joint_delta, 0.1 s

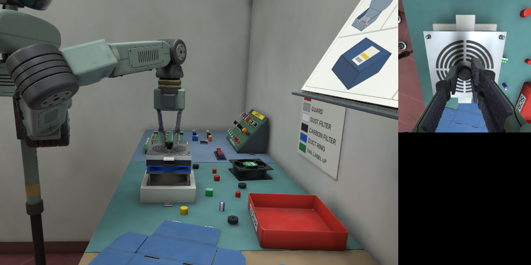R joints 73 113 -64 123 -57 97 -33, 567 -19 157, 1 0 -100, 100 1 1, 20. Torso joints 567. Base. Camera 592 -880 366, 7 98 -21, 100 -6 3

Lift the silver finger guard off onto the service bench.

R500502504496504504499490 B500500500
